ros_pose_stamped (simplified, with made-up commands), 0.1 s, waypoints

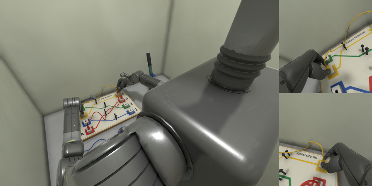R 651 -126 66, 14 50 -85, 98 -20 4, 1, tips 16 36 124, 16 58 126, 7 45 63, -10 43 56, -22 42 51. L 613 166 63, 12 -9 -99, -99 9 -13, 1, tips 16 -36 124, 16 -59 125, 7 -45 63, -11 -43 56, -22 -42 51. Base. Camera -55 244 674, 60 -50 -63, -63 -78 1
right_pose: {position: {x: 0.6510, y: -0.1262, z: 0.0662}, orientation: {x: -0.744, y: -0.612, z: -0.222, w: 0.153}}
right_gripper: {position: 0.0008}
right_thumb: {thumb_x: 0.0164, thumb_y: 0.0356, thumb_z: 0.1244}
right_index: {index_x: 0.0159, index_y: 0.0581, index_z: 0.1258}
right_middle: {middle_x: 0.0068, middle_y: 0.0448, middle_z: 0.0629}
right_ring: {ring_x: -0.0100, ring_y: 0.0430, ring_z: 0.0558}
right_little: {little_x: -0.0222, little_y: 0.0422, little_z: 0.0511}
left_pose: {position: {x: 0.6131, y: 0.1661, z: 0.0632}, orientation: {x: -0.670, y: 0.739, z: -0.075, w: 0.016}}
left_gripper: {position: 0.0008}
left_thumb: {thumb_x: 0.0158, thumb_y: -0.0362, thumb_z: 0.1243}
left_index: {index_x: 0.0157, index_y: -0.0588, index_z: 0.1252}
left_middle: {middle_x: 0.0066, middle_y: -0.0452, middle_z: 0.0625}
left_ring: {ring_x: -0.0105, ring_y: -0.0426, ring_z: 0.0556}
left_little: {little_x: -0.0222, little_y: -0.0421, little_z: 0.0510}
base: {forward: 0.0000, left: 0.0000, turn_left: 0.000}

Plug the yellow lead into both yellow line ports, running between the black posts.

right_pose: {position: {x: 0.6504, y: -0.1255, z: 0.0635}, orientation: {x: -0.752, y: -0.617, z: -0.188, w: 0.133}}
right_gripper: {position: 0.0000}
right_thumb: {thumb_x: 0.0155, thumb_y: 0.0487, thumb_z: 0.1205}
right_index: {index_x: 0.0187, index_y: 0.0434, index_z: 0.1206}
right_ring: {ring_x: -0.0102, ring_y: 0.0432, ring_z: 0.0557}
right_little: {little_x: -0.0219, little_y: 0.0422, little_z: 0.0511}
left_pose: {position: {x: 0.6114, y: 0.1694, z: 0.0565}, orientation: {x: -0.666, y: 0.742, z: -0.070, w: 0.013}}
left_gripper: {position: 0.0002}
left_thumb: {thumb_x: 0.0139, thumb_y: -0.0466, thumb_z: 0.1212}
left_index: {index_x: 0.0178, index_y: -0.0461, index_z: 0.1210}
left_middle: {middle_x: 0.0065, middle_y: -0.0453, middle_z: 0.0626}
left_ring: {ring_x: -0.0107, ring_y: -0.0428, ring_z: 0.0553}
left_little: {little_x: -0.0215, little_y: -0.0412, little_z: 0.0508}
base: {forward: 0.0003, left: -0.0001, turn_left: 0.000}
